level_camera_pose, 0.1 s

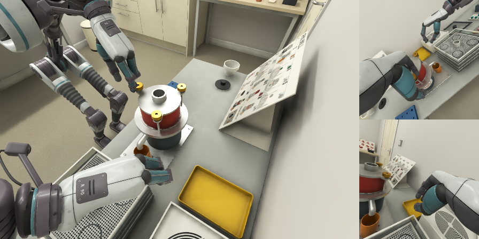R -62 361 134, 36 87 32, 89 -42 16, 15, tips 21 40 153, 30 76 154, 6 75 154. L -165 315 406, -1 100 -2, -75 1 66, 32, tips 21 -23 153, 22 -96 155, 9 -54 93. Base. Camera 540, 0 77 63, 100 -1 0
R485590283536587532589458516015t500500500i500500500m500500500 L459579351499600498425501566032t500500500i500500500m500500500 B500500500

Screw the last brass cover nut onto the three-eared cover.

R484590284536587532589457516015 L458579356499600498425500566029i500505500
